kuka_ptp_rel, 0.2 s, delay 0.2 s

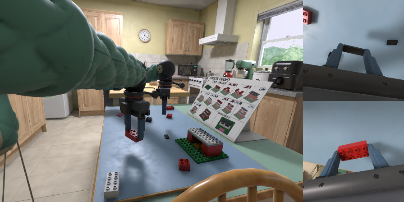R joints 100 18 -97 108 -83 83 38, 646 127 80, 0 0 -100, 78 -63 0, 63. L joints 74 59 -64 107 85 -104 47, 744 373 94, 0 0 -100, 3 -100 0, 47. Torso joints 511. Camera 761 -355 309, -11 97 -22, 99 12 3

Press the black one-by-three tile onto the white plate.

R: PTP_REL {A1 0.31, A2 3.19, A3 -0.37, A4 2.26, A5 -0.28, A6 -0.36, A7 6.97}
R: GRIP(52.7)
L: PTP_REL {A1 0.80, A2 -4.27, A3 -0.26, A4 -3.30, A5 -1.01, A6 -0.51, A7 4.18}
L: GRIP(36.7)
